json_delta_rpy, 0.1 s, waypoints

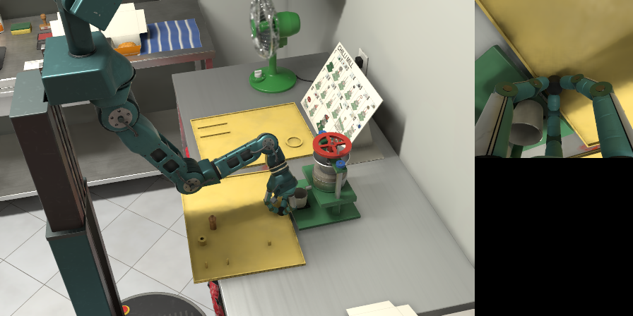R 533 4 29, 0 0 -100, -48 88 0, 20, tips 0 -17 152, 16 10 152, -16 9 152. Base. Camera 179 -1266 1356, 13 75 -64, 98 -20 -4

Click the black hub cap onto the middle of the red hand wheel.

{"arm": {"position": {"x": -0.1, "y": -0.2, "z": 0.4}, "rotation": {"roll": -0.4, "pitch": -0.2, "yaw": 0.0}, "grip": 0.03, "thumb": {"thumb_x": 0.0, "thumb_y": 7.9, "thumb_z": -3.1}, "index": {"index_x": -9.8, "index_y": -5.4, "index_z": -4.4}, "middle": {"middle_x": 8.6, "middle_y": -4.8, "middle_z": -4.4}}, "base": {"forward": -0.1, "left": 0.0, "turn_left": 0.0}}
